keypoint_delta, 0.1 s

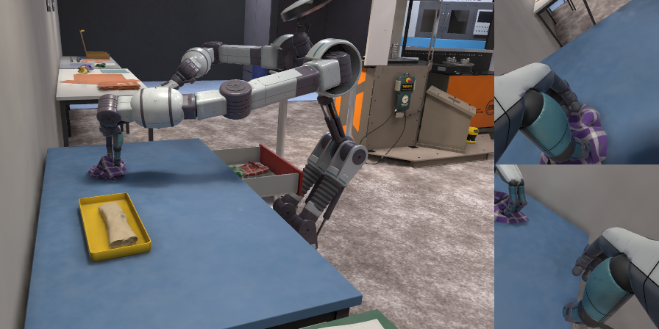R -391 438 1922, -14 99 -6, -92 -15 -36, 50, tips 21 23 153, 30 93 154, 6 94 154. L -491 539 1565, 1 100 1, 41 1 -91, 52, tips 21 -22 154, 30 -94 155, 6 -94 154. Base. Camera 1433, 1 33 94, 100 -4 0

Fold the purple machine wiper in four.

R500500500496499498504501502t500500500i500500500m500500500 L500512500502500496498500504t500500500m500500500 B500500500
